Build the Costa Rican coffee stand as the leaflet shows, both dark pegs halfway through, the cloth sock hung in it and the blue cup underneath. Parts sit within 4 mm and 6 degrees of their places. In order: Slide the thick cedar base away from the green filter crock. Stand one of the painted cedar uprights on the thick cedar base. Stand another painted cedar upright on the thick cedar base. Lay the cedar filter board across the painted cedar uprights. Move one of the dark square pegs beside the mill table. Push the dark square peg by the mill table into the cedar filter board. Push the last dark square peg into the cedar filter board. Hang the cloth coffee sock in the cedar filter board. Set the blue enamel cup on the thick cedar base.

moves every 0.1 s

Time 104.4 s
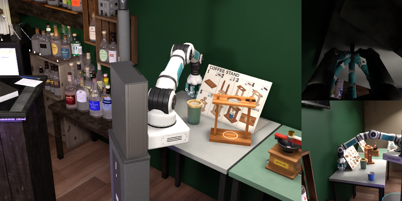C526 R570772822500600500409500458012t500483645i517496645m508508646r492511644l490496646e540671731

Rr501499500l504506497
Rr501499499
R498497499500499499500l504505497
R488489501500492496500i497495500m491497496
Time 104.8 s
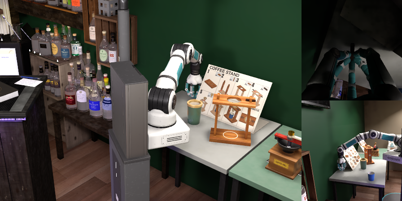C526 R569771822501600500410501456012t500483646i518496645m508508646r492511644l489497646e540671731

R477479503501485493500t500502499
R472465502505482491500
R472454497508482491500
R481447487509487493500
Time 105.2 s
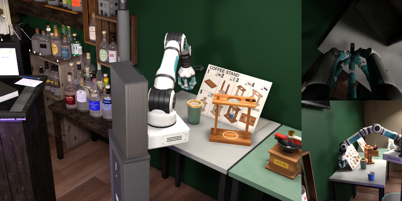C526 R558755823513599510426516435012t500483646i518496645m507509646r492511644l489497646e531655726

R492447477509493496500
R502449468508497498500
R508452461506500499500
R511458455505503500500m492496496r500499500l504504497
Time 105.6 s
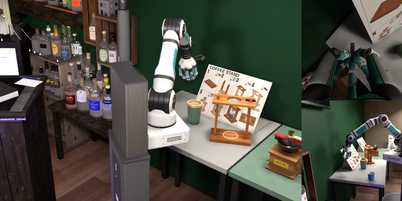C526 R560734809515596522429526435012t500483646i518496645m507509646r492511644l489497646e528632707

R513463452503504501500
R515468449501504502500
R516472446500505502500
R515476444499506502500
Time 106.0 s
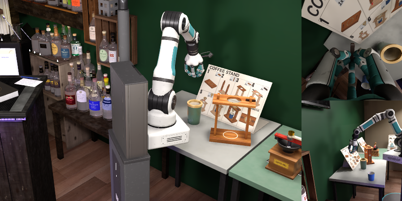C526 R567721786515596524424526441012t500483646i518496645m507509646r492511645l489497646e526619686

R514479443498506502500
R513483442497506503500
R512486440496506503500
R510490439495506504500
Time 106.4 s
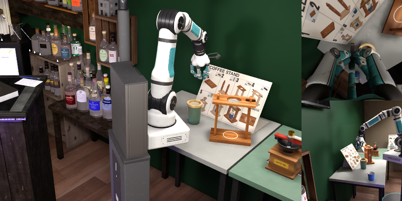C526 R572714761513597520418521447012t500483646i518495645m507509646r492511645l489497646e522613667

R508492439494506505500
R506494439493505507500
R503496438493505508500
R500500438492505509500
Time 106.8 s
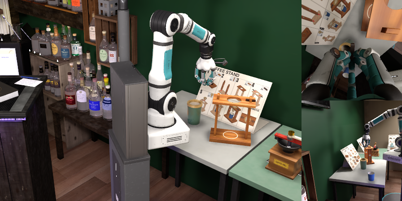C526 R574712737505599512413510452012t500483646i518495645m507509646r492511645l489497646e515611654

R498504440492504510500
R497510453493503509500
R497515469495502508500
R499512485
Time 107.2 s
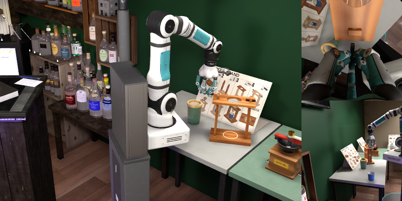C526 R573717716492600503410494456012t500483646i518495645m507509646r492511645l489497646e512611650

R500505494498500502500
hold
hold
Rt500503498m493496496r500499499
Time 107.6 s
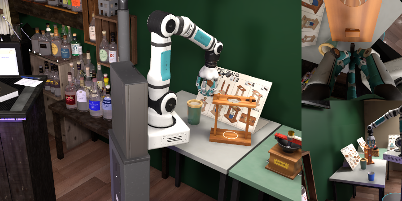C526 R573718716491600501411493456012t500483646i518495645m507509646r492511645l489497646e513611651

hold
R501499499
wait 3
R500500499
hold
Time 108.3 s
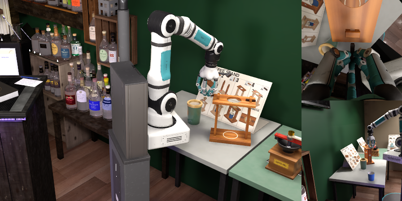C526 R573718716491600501410493456012t500483645i518495645m507509646r492511644l489497646e513611651

hold
hold
R504503498500498499500
R508507497500497499500
R509507496
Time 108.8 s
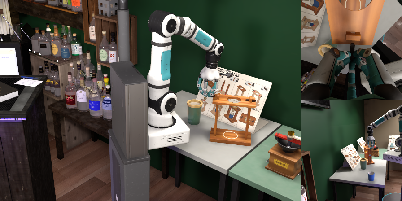C526 R574719716492600501411493454012t500483645i518495645m507509646r492511644l489497646e514611652

R507503497
R506500498
R505500498
R506500497
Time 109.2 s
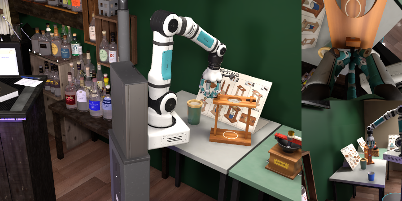C526 R578721715492600501412493454012t500483645i518495645m507509646r491511644l489497646e516611654

R507499497501500500500
R508499497
R508499497
R508499497
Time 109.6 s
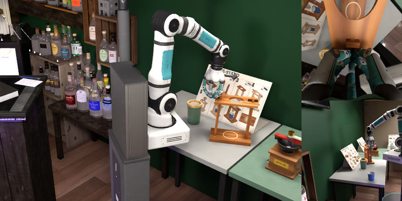C526 R581721714492600502412493454012t500483645i518495645m507509646r491511644l489497646e517611655

R507500497
R504500498
hold
hold
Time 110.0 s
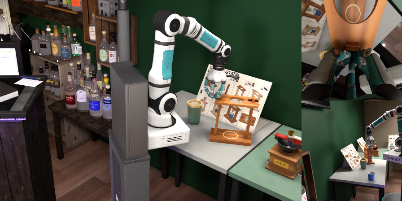C526 R583721714492600502412493454012t500483645i518496645m507509646r491511644l489497646e518611655

R499499499i498497499m495496497r501500500l504503498
R497499500t500501500i499499500m498499499r501500500l501501499
Rt500499500i501500500m500501500r499500500l499500500
Rm500501500r499500500
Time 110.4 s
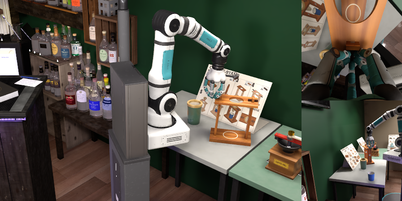C526 R582721714492600502412494454014t500482646i519496646m508510647r491511644l488496646e518611655

R499499499t500499500i501499500r499501500l499500500
R498499499500500499500t500499500m500501500r499502500l499500500
R497499499499501497500t500497500i503498500m502503499r498503500l497499500
R496499499499501496500t500492500i507496500m505508499r495507501l491497500
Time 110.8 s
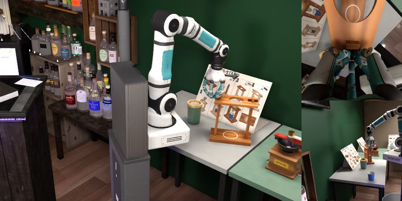C526 R582721714495600501411496454018t500480646i521495646m509511646r490513644l486496646e517611654

R496499500499501495500t500487501i510495501m509513500r493510502l486495501
R497499500499501495500t500487501i512495501m510514501r491512502l484495501
R497499500500502496500t500488501i512495501m509513501r491512502l485495501
R496499499500502496500t500489500i512495500m508512500r492512501l487495500
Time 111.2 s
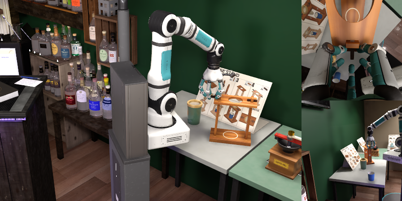C526 R580720714501600500410501456052t500464647i534489647m519526647r480527646l469490647e514611652

R496499499499501496500t500489500i512496500m507511500r492511500l488496500
R497499500499501496500t500491500i509497500m506509500r494509500l490497500
R497499500499501496500t500496500r497505500l493498500
R497499499499501496500i501499500
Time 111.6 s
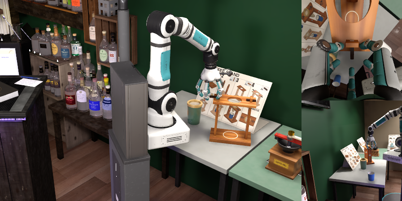C526 R579720715508600498410506458073t500455647i544486647m526536647r474536647l458487647e512611650

R498499499499501496500i499500500m501501500
R498500499
R499500499500500499500
R501499499
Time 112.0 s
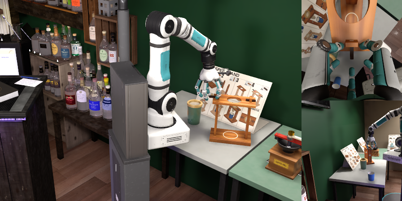C526 R579720715511599498410509458074t500455647i543486647m526536647r474536647l457486647e511611649

R508499497
R515500495
R517500495
R515499496
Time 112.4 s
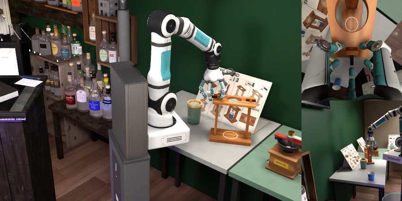C526 R585720713511599498410509458074t500455647i543486647m526536647r474536647l457486647e513611651

R510499496
R506499497
R506499498
R506499498
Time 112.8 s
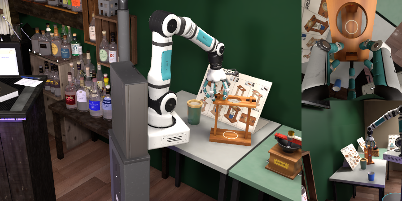C526 R588720713511599498410509458074t500455647i543486647m526536647r474536647l457486647e515611652

R504500498
hold
hold
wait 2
R504499498
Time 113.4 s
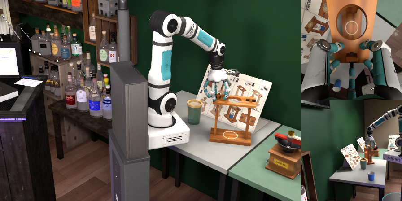C526 R589720713511599498410509458074t500455647i543486647m526536647r474536647l457486647e515611653

R508499497
R509500497
R507500497
hold
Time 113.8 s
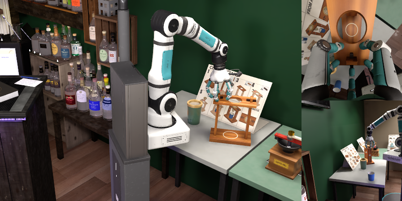C526 R592720712511599498410509458074t500455647i543486647m526536647r474536647l457486647e517611654

R500498499
R495493500
R490486501
R491474500
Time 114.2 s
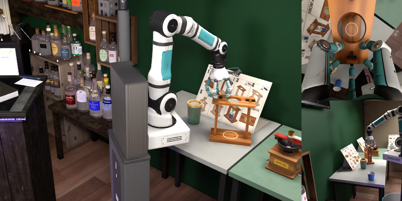C526 R591718712511599498410509458074t500455647i543486647m526536647r474536647l457486647e515611652

R495467499
R498477499
hold
hold
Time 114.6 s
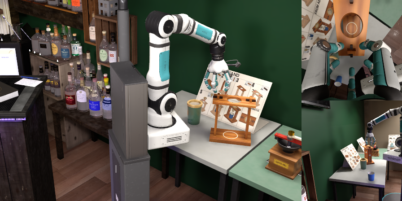C526 R589708712511599498410509458074t500455647i543486647m526536647r474536647l457486647e511611649

R500500499
hold
R500501499
R501509499
